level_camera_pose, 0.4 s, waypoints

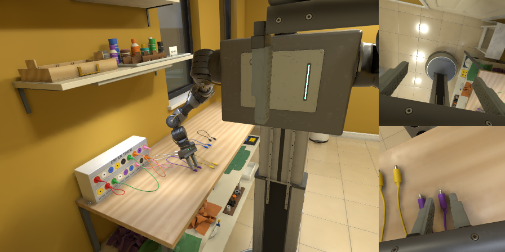R -29 685 1066, 34 90 -28, -64 0 -77, 27. L 121 75 182, 0 100 0, -85 0 52, 110. Base. Camera 717, -3 38 93, 100 8 0
R493671517534590472436500423027 L530519295500600500415500552110 B500500500

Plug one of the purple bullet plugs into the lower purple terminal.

R493676517534590472437500422027
